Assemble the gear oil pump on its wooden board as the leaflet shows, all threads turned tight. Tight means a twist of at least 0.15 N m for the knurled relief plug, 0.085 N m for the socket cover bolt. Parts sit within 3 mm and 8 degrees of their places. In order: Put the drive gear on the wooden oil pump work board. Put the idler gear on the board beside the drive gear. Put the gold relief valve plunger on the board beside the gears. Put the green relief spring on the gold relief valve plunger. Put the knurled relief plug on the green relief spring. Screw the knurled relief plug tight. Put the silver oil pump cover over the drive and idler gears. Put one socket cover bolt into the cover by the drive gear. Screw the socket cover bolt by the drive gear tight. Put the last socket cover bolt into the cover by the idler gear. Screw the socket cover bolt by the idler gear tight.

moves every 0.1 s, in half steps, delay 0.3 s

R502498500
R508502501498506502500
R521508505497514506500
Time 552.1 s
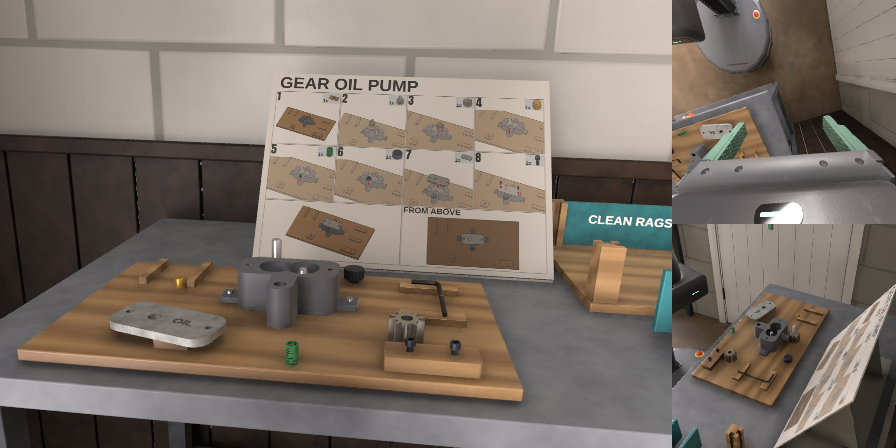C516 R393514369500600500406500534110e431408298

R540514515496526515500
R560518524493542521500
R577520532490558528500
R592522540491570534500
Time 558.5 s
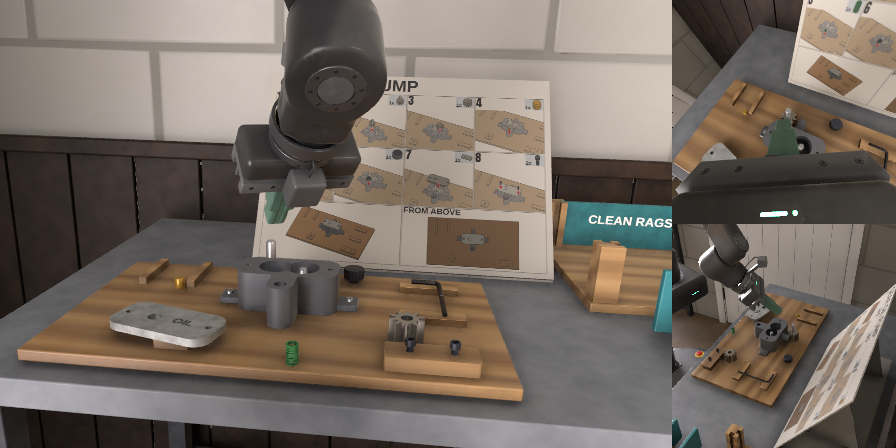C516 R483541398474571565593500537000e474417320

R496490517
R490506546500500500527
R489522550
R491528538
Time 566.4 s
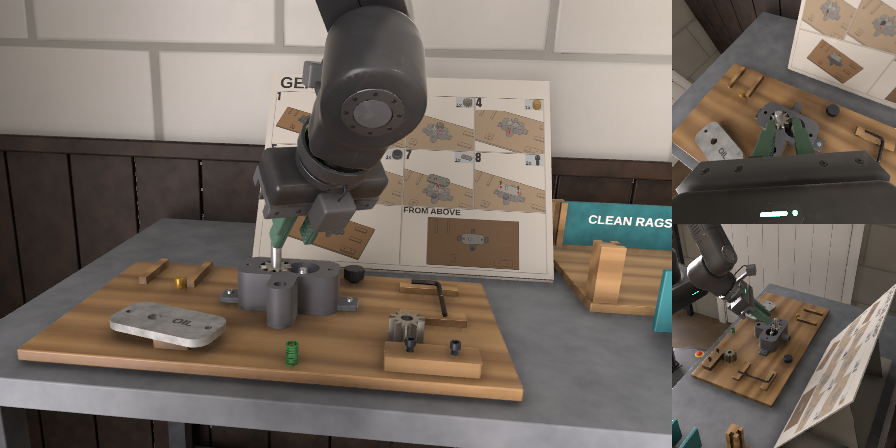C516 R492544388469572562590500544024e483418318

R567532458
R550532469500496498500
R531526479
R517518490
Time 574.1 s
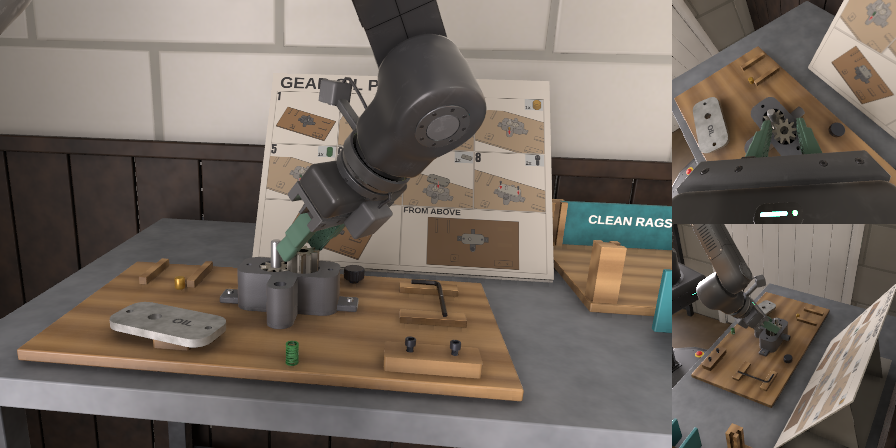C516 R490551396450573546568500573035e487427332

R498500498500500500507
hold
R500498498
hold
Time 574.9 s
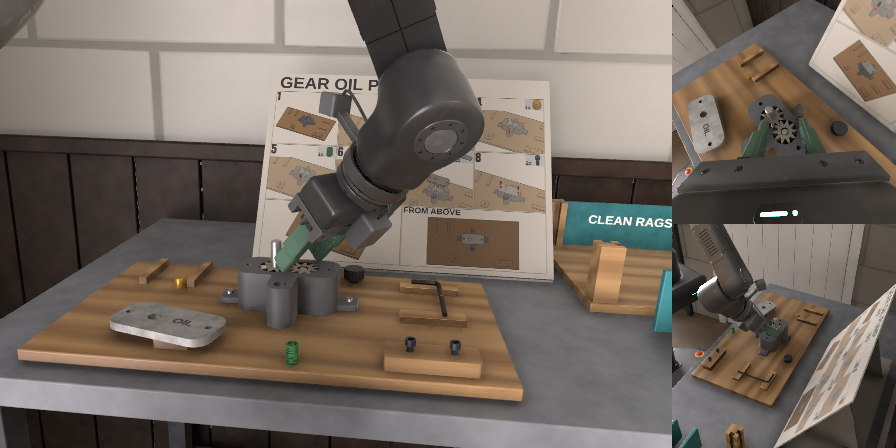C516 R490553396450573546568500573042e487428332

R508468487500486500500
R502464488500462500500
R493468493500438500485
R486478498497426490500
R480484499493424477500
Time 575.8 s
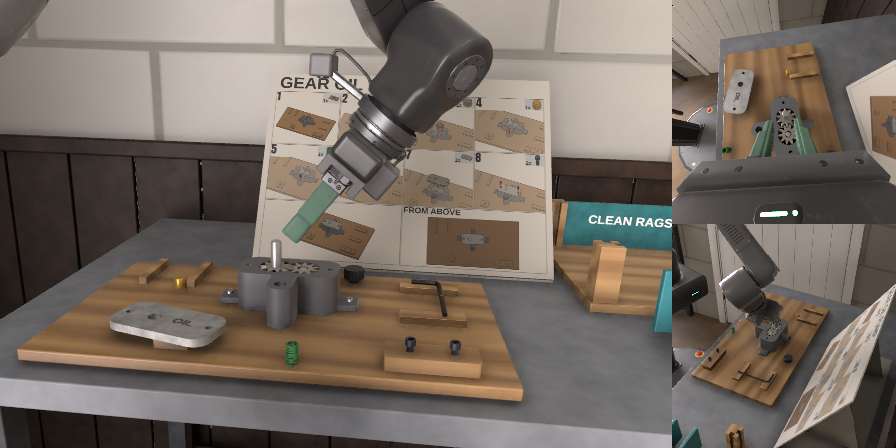C516 R488544394446584503505500600027e480429337

R482496502517438447500
R480496503518432457500
R478496505517426475500
R477496505509420491500
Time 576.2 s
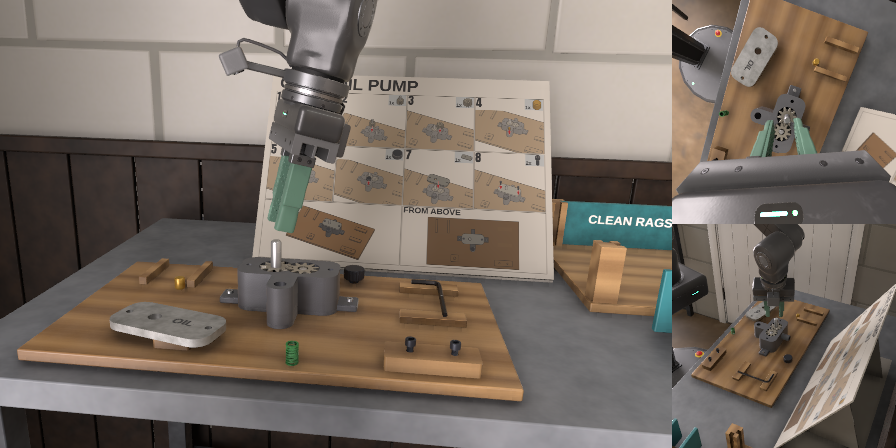C516 R484543395487599495459499591027e463423334

R477500505503418495500
R475500506502418498500
R475500506500418500500
R475500506500418502500
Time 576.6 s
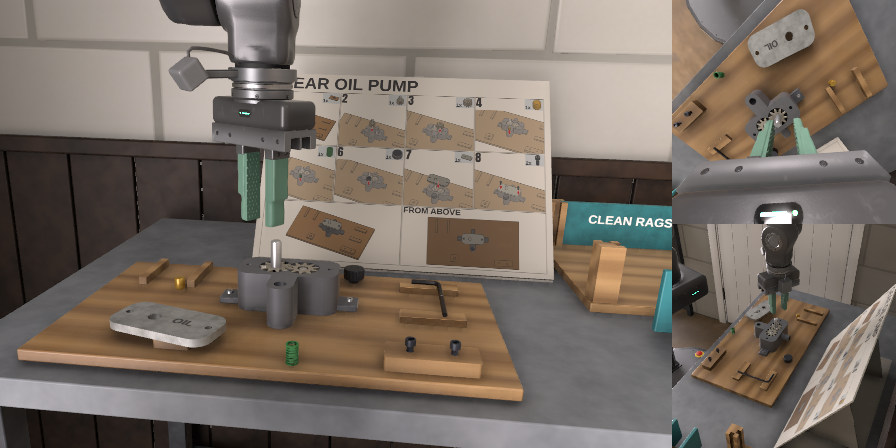C516 R479542397500600500414500552027e457421332

R475502506500416502500
R475502506500416500500
R473504506496418499500
R473506506491420495500
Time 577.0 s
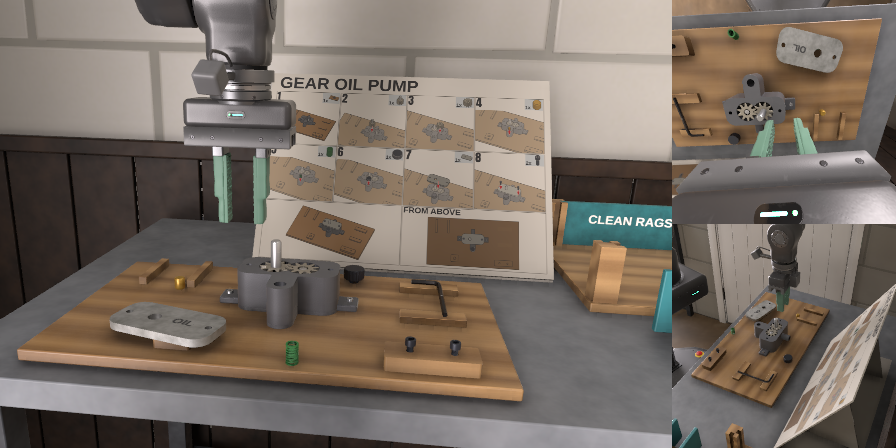C516 R473543398500600500400500491027e454421333

R476506505480424485500
R478504505470430472500
R478506503464436461500
R480506503467440452500
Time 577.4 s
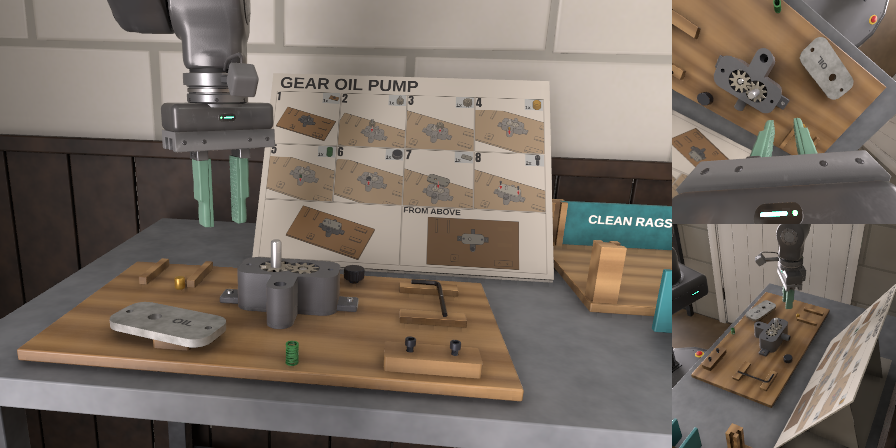C516 R468544400507600493424501435027e450424336

R480508505475442449500
R480508505481438450500
R480510505490432459500
R478514505498426470500
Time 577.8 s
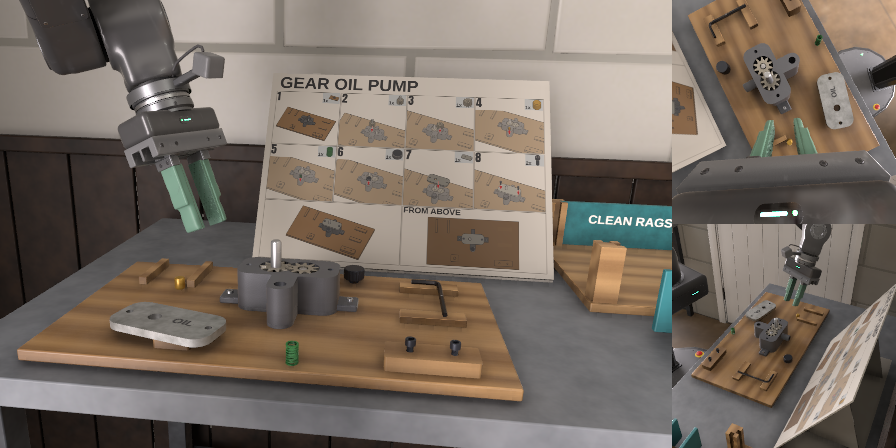C516 R463546401546587482462500407027e436432345

R479516507502424484500
R477520507501424496500
R478524505500432500500
R482526504500446502500
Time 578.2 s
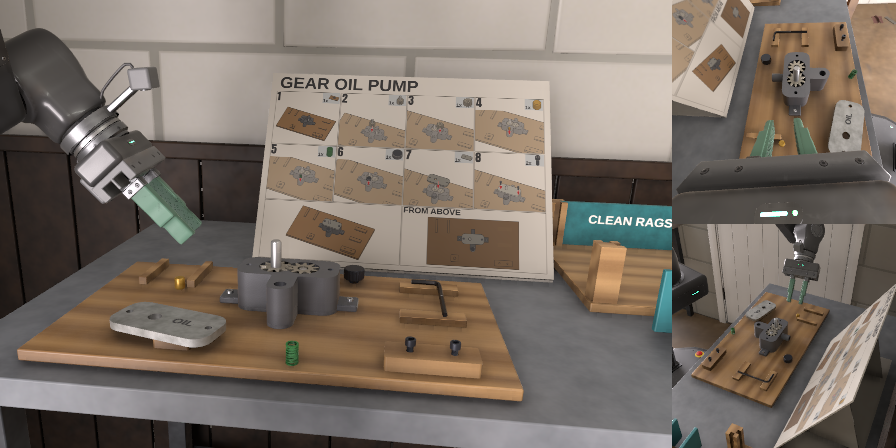C516 R458549403568572511516500401027e427433343

R490528503500466502500
R496524501500480502500
R498514498
hold
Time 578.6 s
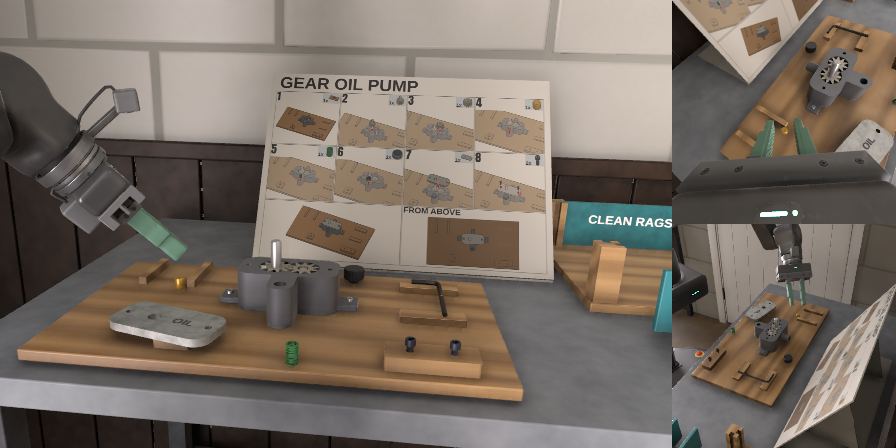C516 R454555404558572537554499416027e429432343

hold
hold
hold
hold
R504498497
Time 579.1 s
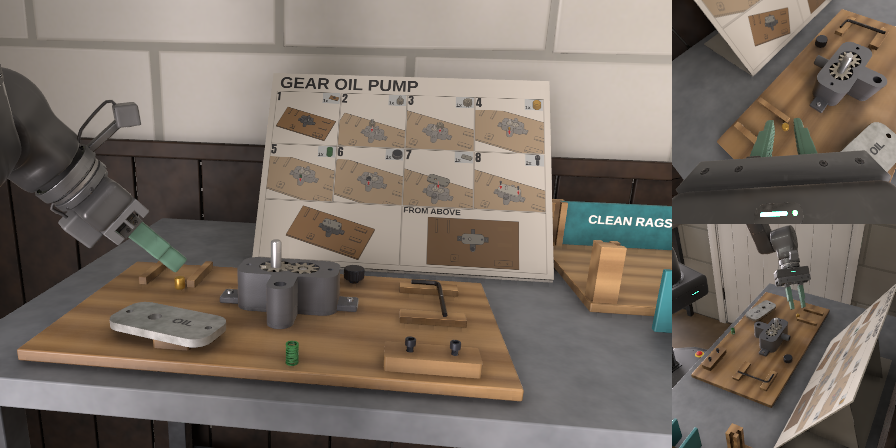C516 R453557404556573539558500418027e430432343

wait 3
R506506501
R511514505
R511520505
R508518503
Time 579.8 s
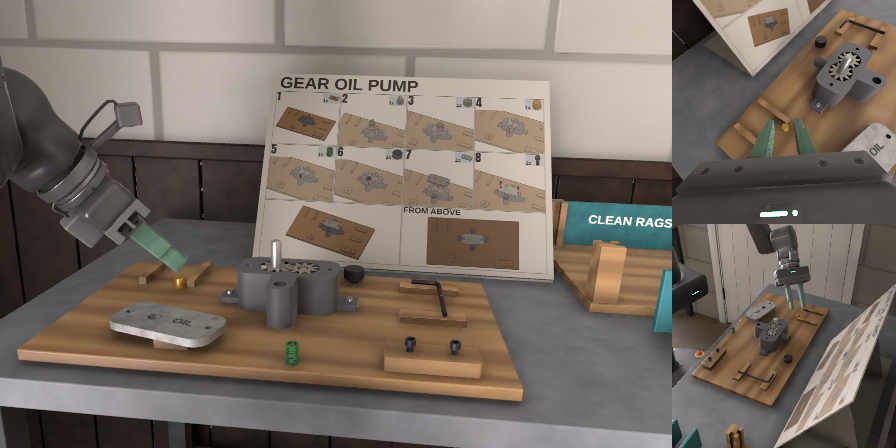C516 R454557404556573539557500418027e430432343

R504514499
R502508498502498500500
hold
R502500498
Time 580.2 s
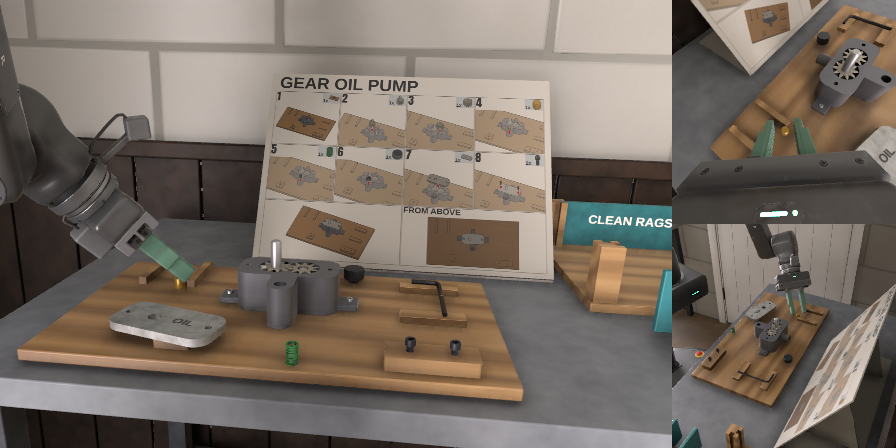C516 R456561406556573539557500418027e431436348

hold
R502498498500500500473
hold
hold
hold
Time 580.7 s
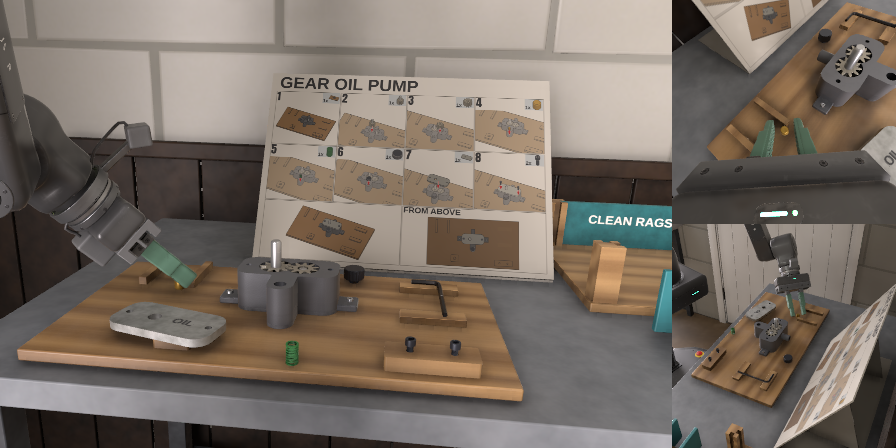C516 R456562406556572540558500419027e431436348

hold
hold
hold
hold
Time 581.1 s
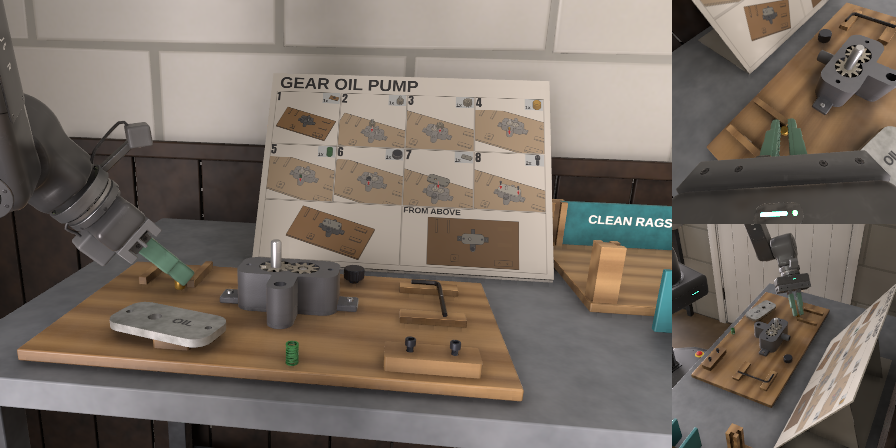C516 R456562406556572540558500419011e431436348

R502484498
R507466493
R527446478
R553436460
R579442445
R594456435
R592476435
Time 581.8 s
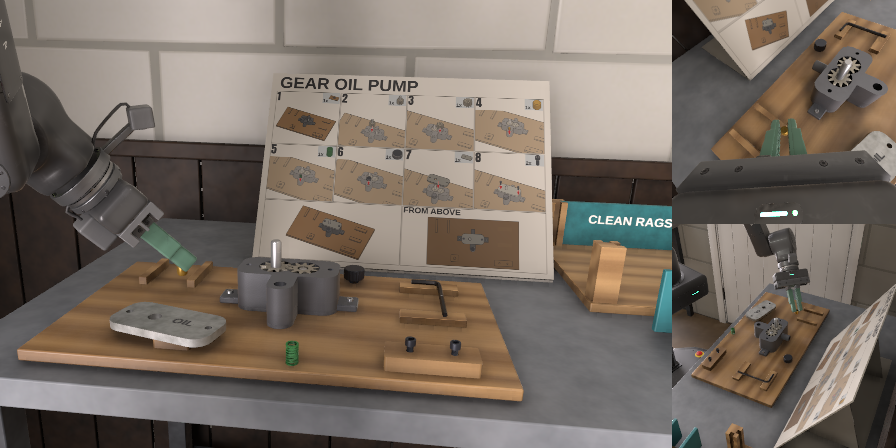C516 R460554403556572540558500419011e437428340

R581490442
R564504453
R550514465
R528520480
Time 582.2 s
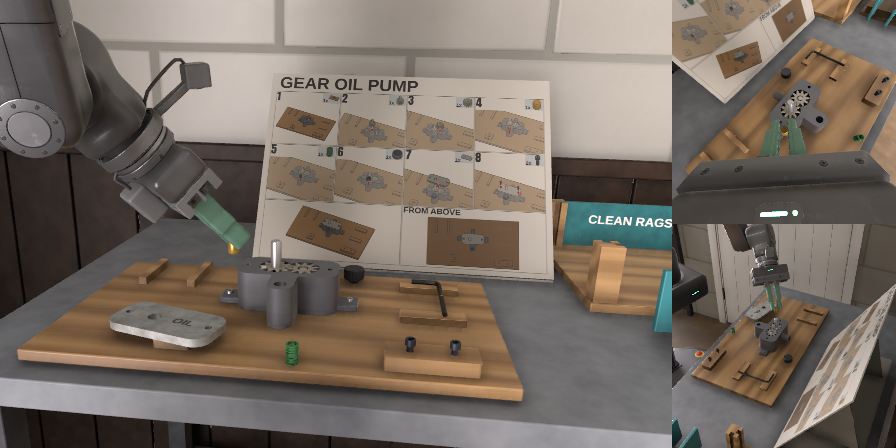C516 R479546390556572540558500419011e452420330

R511520490
hold
R500502498
hold
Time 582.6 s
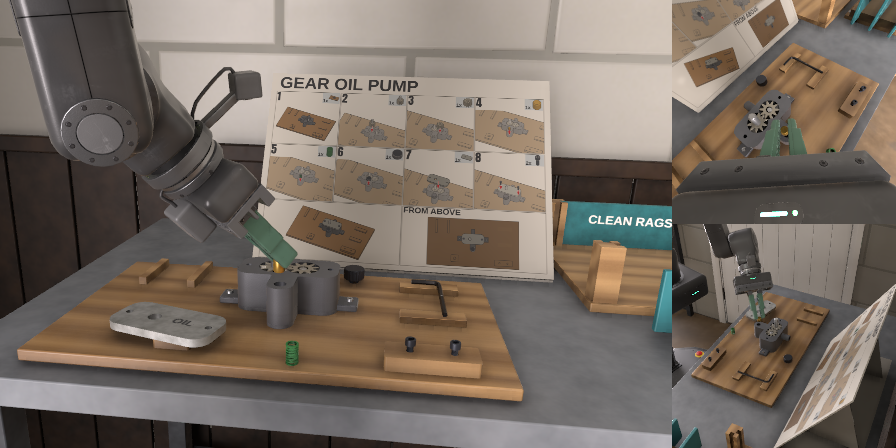C516 R488549383556572540558500419011e459421332

hold
hold
hold
R498500500
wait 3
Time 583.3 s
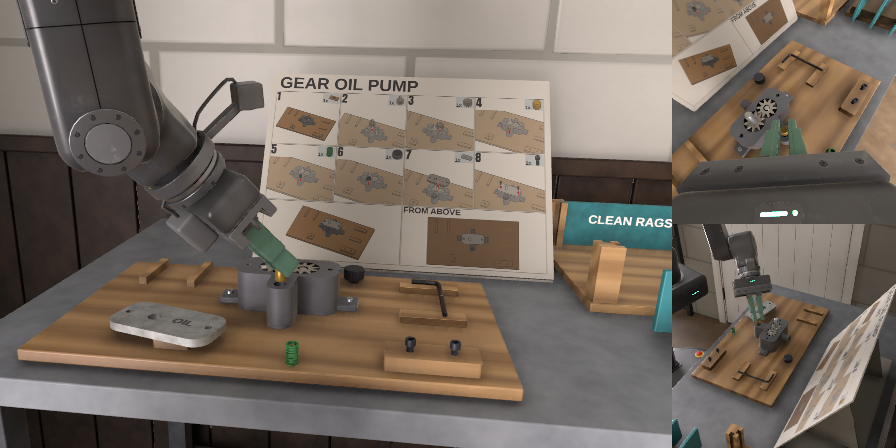C516 R488550383556572540558500419011e459421333

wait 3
R502502498
R502504498
R500504498
R500504498
R500506498
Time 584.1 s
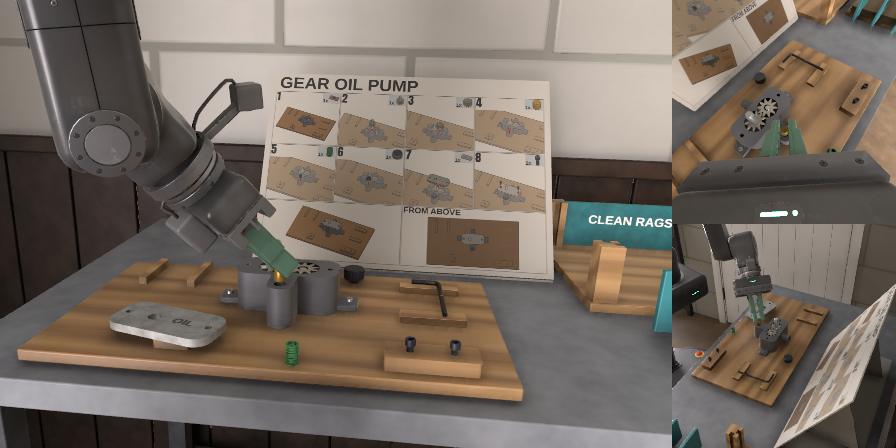C516 R488551383556572540558500419011e459422333

R500506498
hold
hold
hold
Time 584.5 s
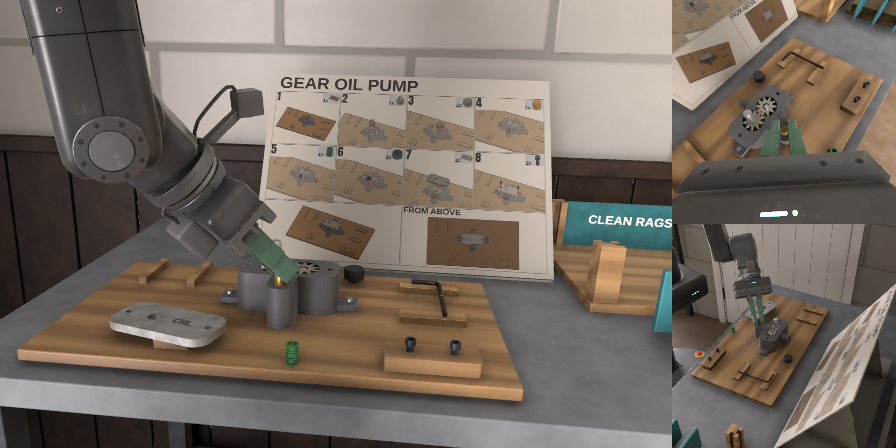C516 R488552383556572540558500419011e459423335

R500500498500500500511
hold
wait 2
R502498498
hold
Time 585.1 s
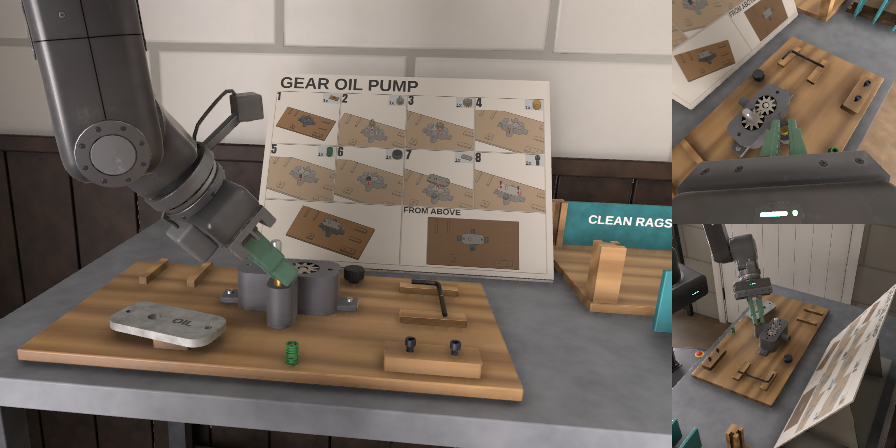C516 R488553383556572540558500419022e459423335

R500498498
hold
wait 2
R494488489
R492478475
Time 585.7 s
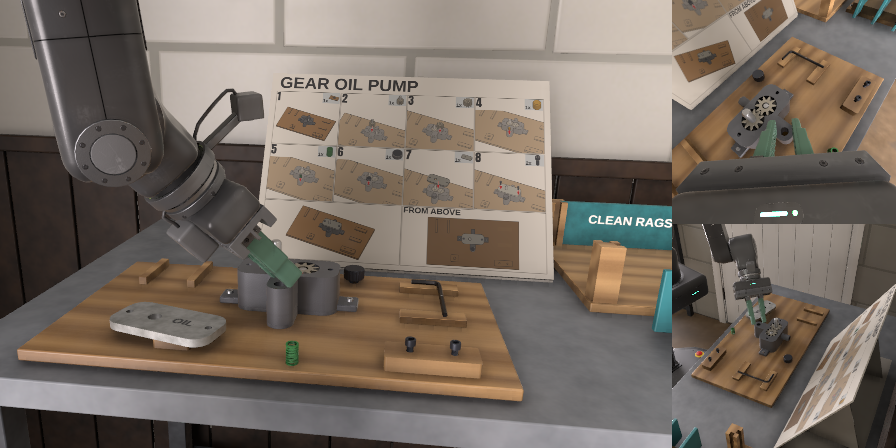C516 R488552383556572540558500419022e459423335

R502486443498500502500
R515502415497500505505
R518516415497500505500
R517522431499500504500
R510524456
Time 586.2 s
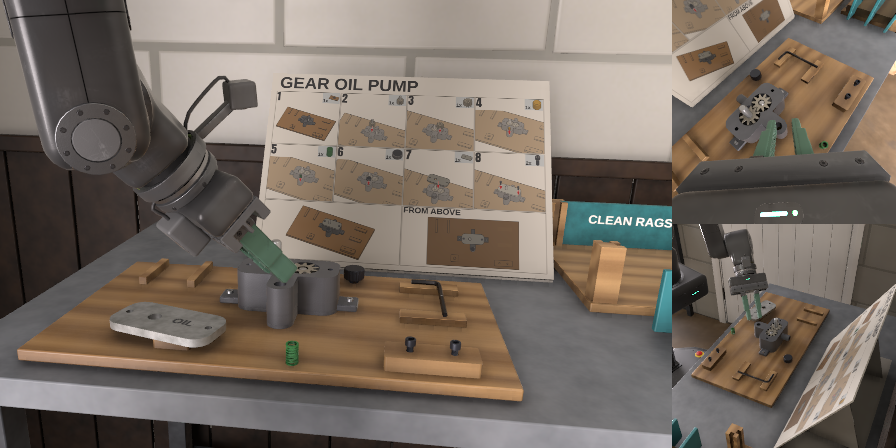C516 R488550375555573540558500419022e462419328

R505520477498500502500
R501512492
R501504496500500500500
R500500498
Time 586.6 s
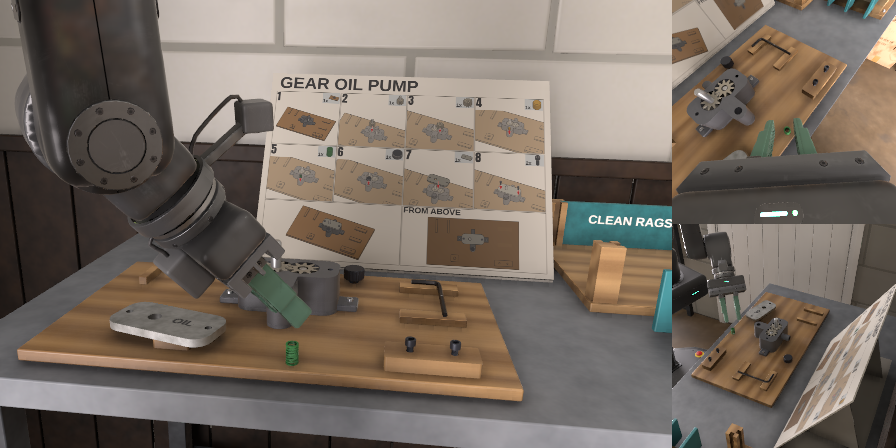C516 R491555362553575539558501419027e469421329

hold
R500500500
R505506503
R507514507
